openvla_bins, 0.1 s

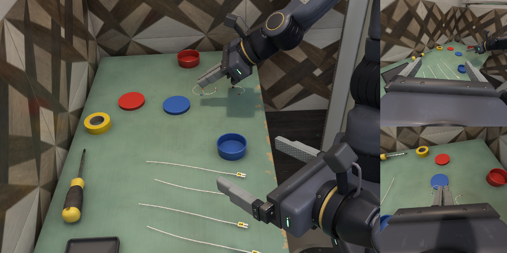R 33 -111 1001, -76 43 49, 11 -66 75, 4. L 95 55 598, -62 -32 72, 77 -45 46, 110. Camera 1493, -8 -75 -66

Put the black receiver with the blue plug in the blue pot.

134 138 116 129 136 137 14 128 128 128 128 128 128 255
